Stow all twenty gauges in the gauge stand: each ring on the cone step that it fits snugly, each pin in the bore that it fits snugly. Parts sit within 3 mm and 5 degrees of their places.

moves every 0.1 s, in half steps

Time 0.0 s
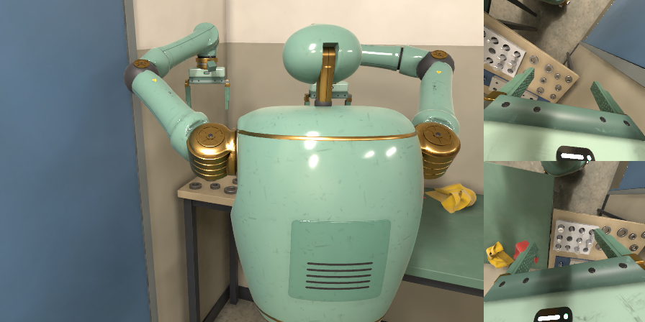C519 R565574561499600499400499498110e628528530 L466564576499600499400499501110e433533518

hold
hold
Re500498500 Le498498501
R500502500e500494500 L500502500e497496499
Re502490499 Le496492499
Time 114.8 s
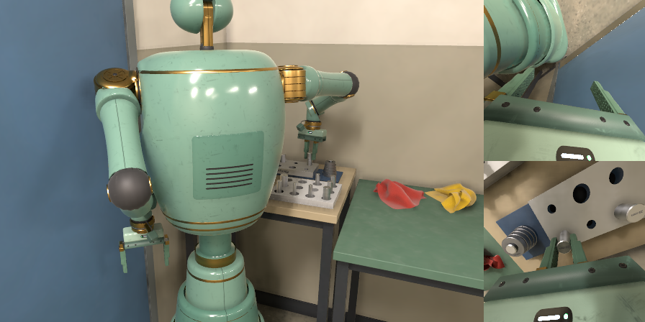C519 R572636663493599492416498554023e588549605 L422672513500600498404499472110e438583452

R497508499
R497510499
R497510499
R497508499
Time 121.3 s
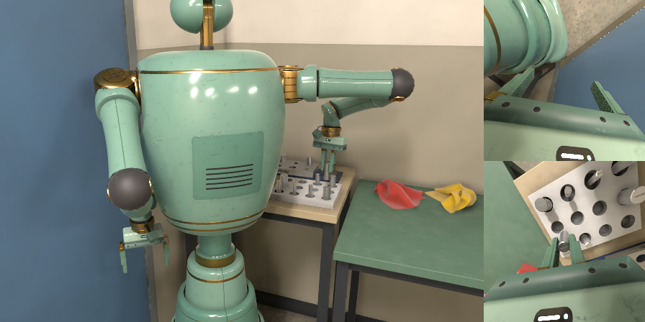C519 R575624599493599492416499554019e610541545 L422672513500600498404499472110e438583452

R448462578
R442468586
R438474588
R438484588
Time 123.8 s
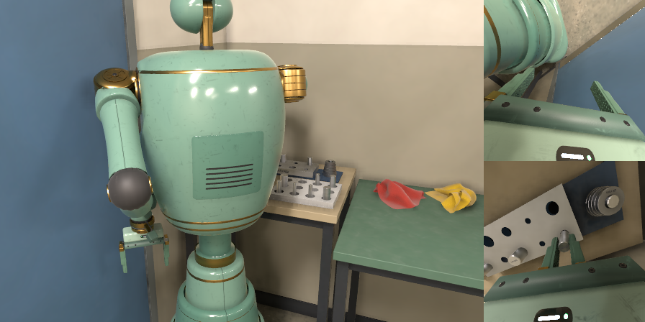C519 R516633686493599492416499554019e543557627 L422672513500600498404499472110e438583452

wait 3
R499498498
R501502496
R501504497
R502506499
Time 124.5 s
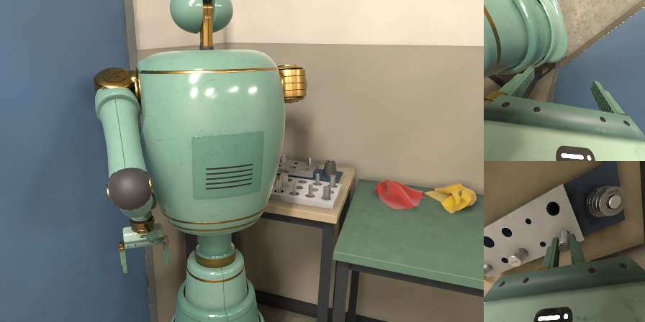C519 R516634685493599492416499554019e544557627 L422672513500600498404499472110e438583452

R500504500
R500508500
R500512500
R500500500
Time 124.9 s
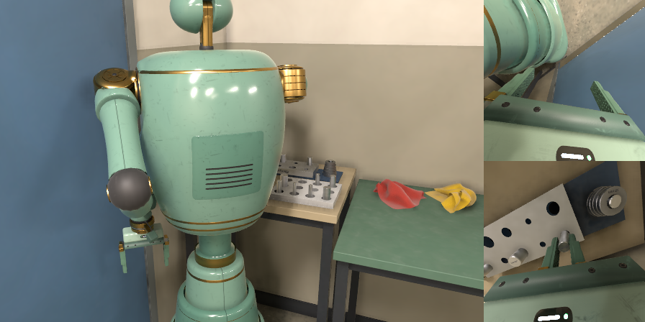C519 R516634685493599492416499554019e543557627 L422672513500600498404499472110e438583452

hold
hold
hold
hold
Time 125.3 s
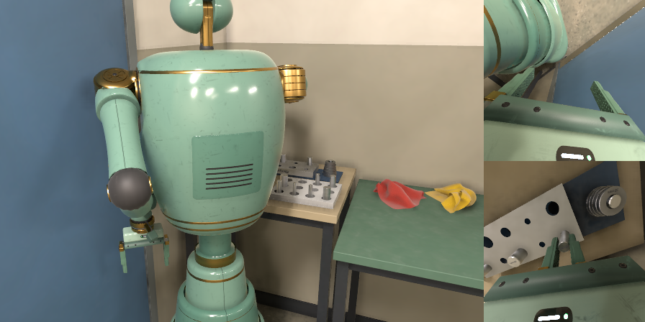C519 R516634686493599493416498554019e543557627 L422672513500600498404499472110e438583452

hold
R500496500
R500494500
R500492500
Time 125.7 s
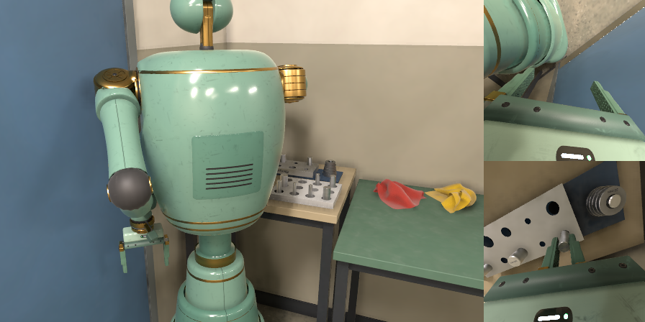C519 R516634686493599492416499554019e543557627 L422672513500600498404499472110e438583452

R500498500
R500504500
R500506500
R500506500
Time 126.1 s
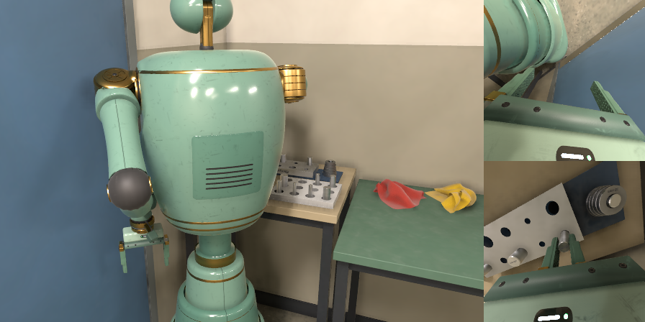C519 R516634686493599492416498554019e543557627 L422672513500600498404499472110e438583452

R500508500
R500510500
R500510500
R500510500
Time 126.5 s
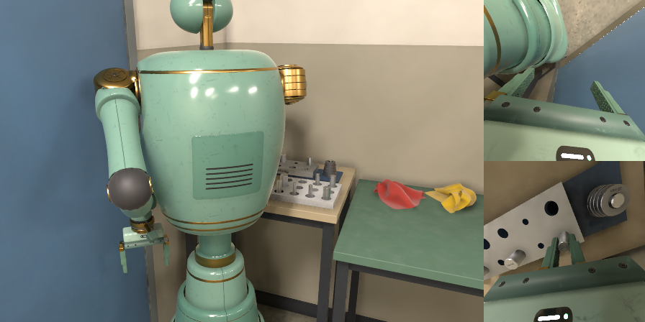C519 R516637686493599492416499554019e541559627 L422672513500600498404499472110e438583452

R502510499
R502510499
R502510499
R502508499
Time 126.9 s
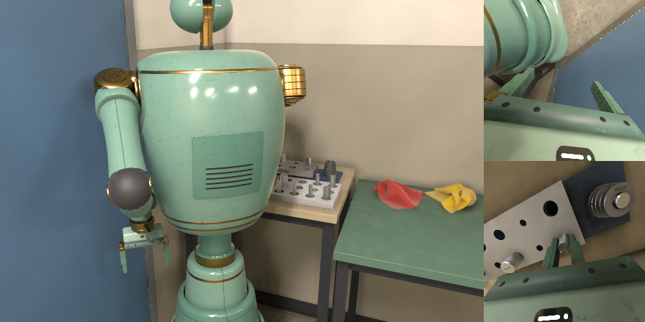C519 R516639686493599492416498554019e540560627 L422672513500600498404499472110e438583452

R500506500
hold
hold
R502500499500500500515
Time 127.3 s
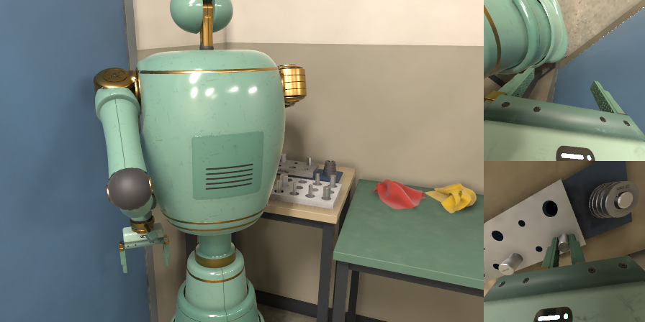C519 R516640686493599492416498554019e539561627 L422672513500600498404499472110e438583452

R502500499500500500513
hold
hold
hold
R500488500
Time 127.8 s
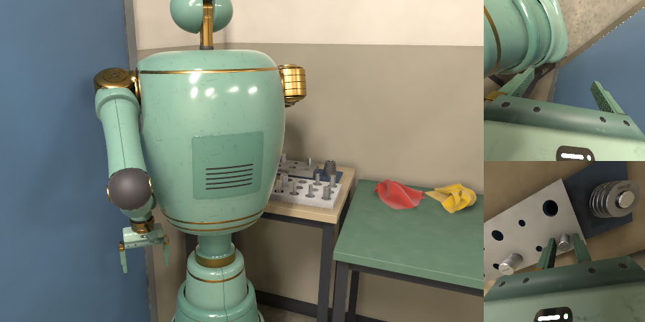C519 R516640686493599492416499554032e539561627 L422672513500600498404499472110e438583452

R500472500
R499456498
R499448492
R507452468498500501500
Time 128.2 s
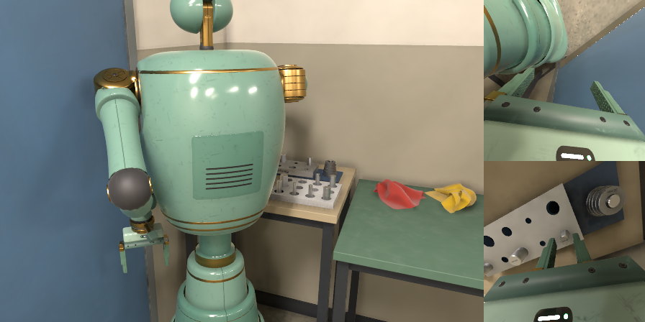C519 R516632685493599493416498554032e545556627 L422672513500600498404499472110e438583452

R512462439496498501500
R517470410
R517474389497496503500
R517482383495496504500
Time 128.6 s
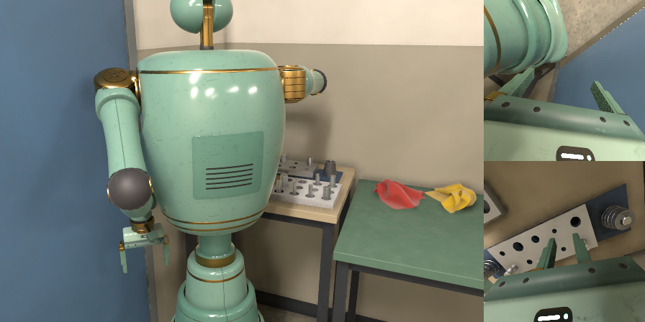C519 R519625668492599491415498553032e566548621 L422672513500600498404499472110e438583452

R518488387494496502500
R518494389494496502500
R518500389494496502500
R519506384494498502500
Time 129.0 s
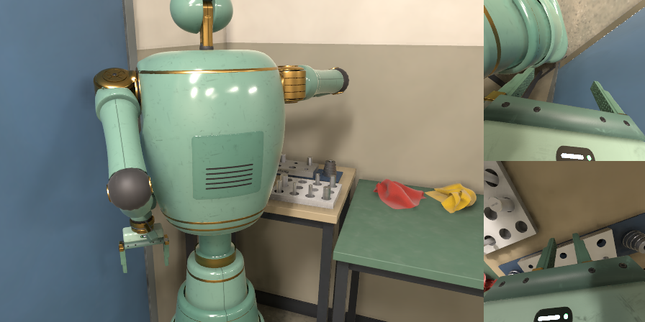C519 R523623644491599489414498550032e582547611 L422672513500600498404499472110e438583452

R517508385494498502500
R519512384492496502500
R522516386
R522516388494496502500
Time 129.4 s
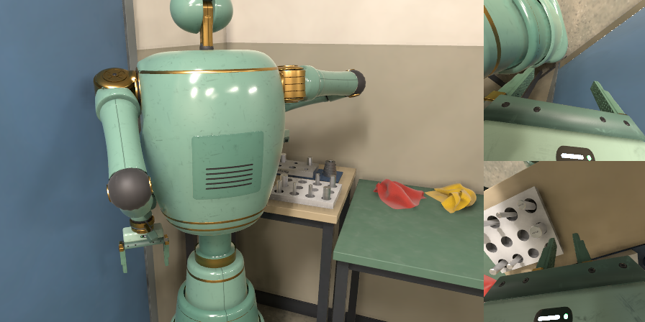C519 R528626619490599486413499549032e593548599 L422672513500600498404499472110e438583452

R521514390494496502500
R518510400494496502500
R514506415
R509506444
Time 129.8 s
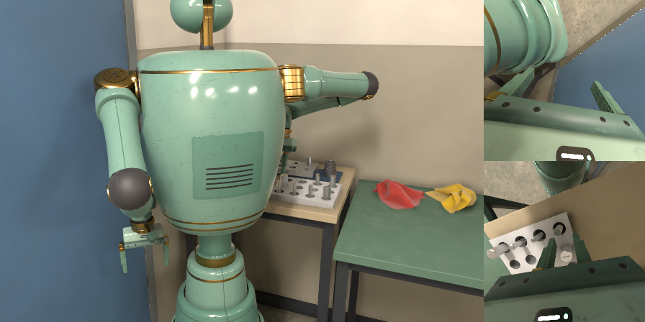C519 R532628598489598483411499547032e600548589 L422672513500600498404499472110e438583452

R504506473
R501502491498498501500
hold
R500500500
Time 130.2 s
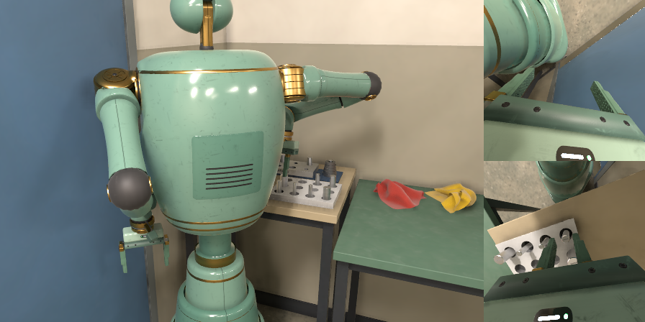C519 R532629594489598482411499546032e601548587 L422672513500600498404499472110e438583452

hold
hold
R501514502
R499530504
R499542504
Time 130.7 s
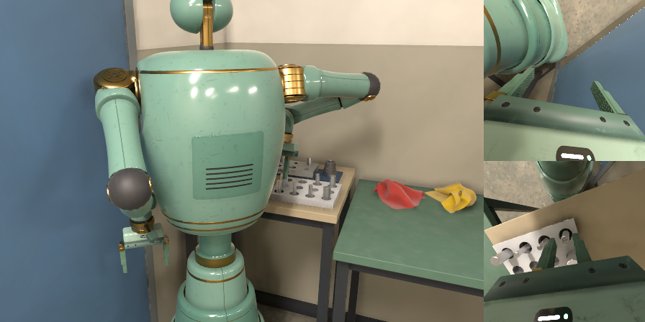C519 R532632595489598482411499546032e600549589 L422672513500600498404499472110e438583452

R501546504
R501538502
R500524500
R500510500
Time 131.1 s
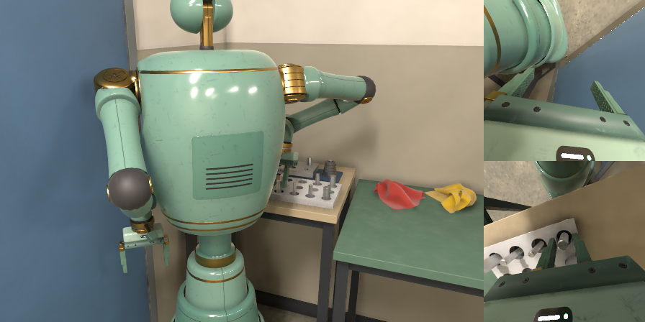C519 R532640595489598482411499546032e598552592 L422672513500600498404499472110e438583452

hold
R500500500
R500500500500500500468
hold
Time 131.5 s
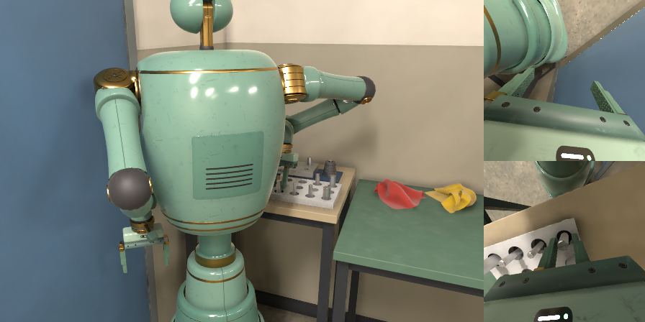C519 R533641595489598482411499546017e598552592 L422672513500600498404499472110e438583452

R500500500
hold
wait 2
R500486500
R500472500
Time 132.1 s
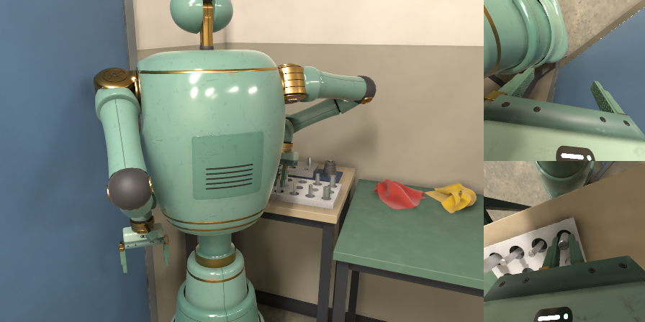C519 R533639595489598482411499546017e598551591 L422672513500600498404499472110e438583452

R500456500
R501444504
R506436517500502500500
R512434536
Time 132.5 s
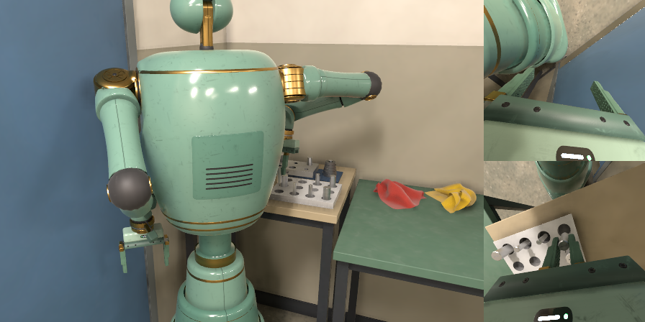C519 R533627598489598483412498547017e601547587 L422672513500600498404499472110e438583452

R521442565500502500500
R529452587
R532466599499504498500
R532480599499504498500
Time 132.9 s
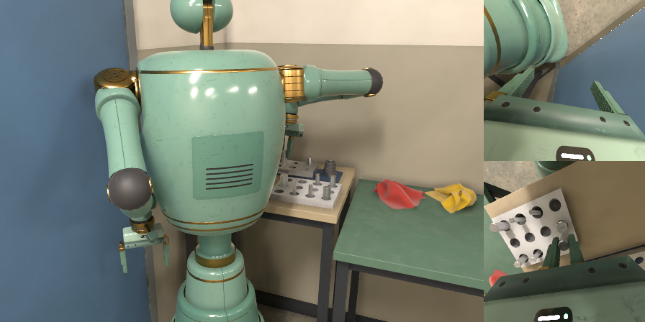C519 R540617617489598482413499549017e602545587 L422672513500600498404499472110e438583452

R533496601500504500500e485494532
R535506602502504499500
R536514604502504499500
R535520602502504499500
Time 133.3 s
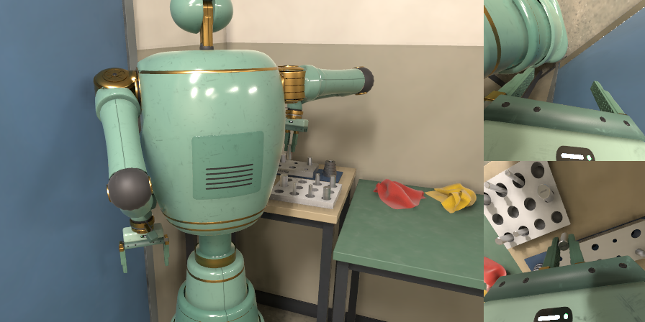C519 R547619639488598482414499551017e597544595 L422672513500600498404499472110e438583452

R534522605502504499500
R534526605501504497500
R535530600503504497500
R534534592504504499500
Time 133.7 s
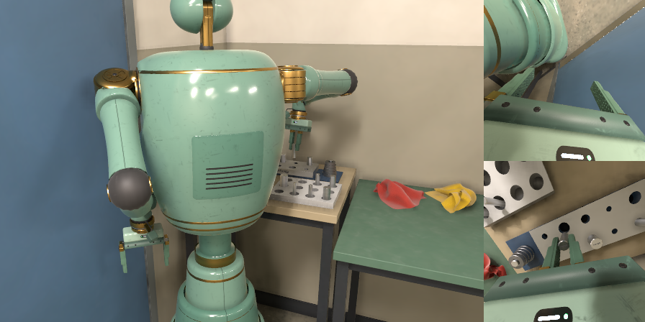C519 R555625661487598482415499553017e587547607 L422672513500600498404499472110e438583452

R527532571502504499500
R517530547501502497500
R507528523
R501524504
